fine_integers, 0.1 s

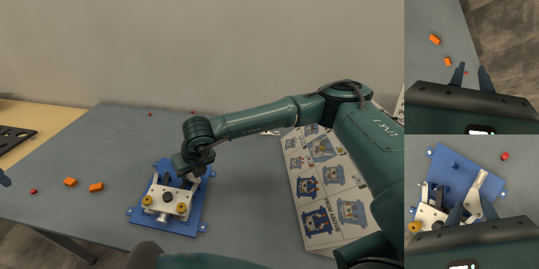R 423 -82 56, 25 6 -97, 21 -98 0, 44. L 430 349 171, 0 0 -100, -48 88 0, 31. Base. Head -17 40. Camera 111 -25 484, 73 -22 -65, -29 -96 0
42313,-8246,5629,-30665,-3314,-4051,4406,42998,34936,17061,7732,-30436,22,3132,0,0,0,-2939,7010

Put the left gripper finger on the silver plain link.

42313,-8246,6730,-30665,-3314,-4052,4405,42998,34934,17055,7715,-30451,-4,3132,3,0,-5,-2914,7010
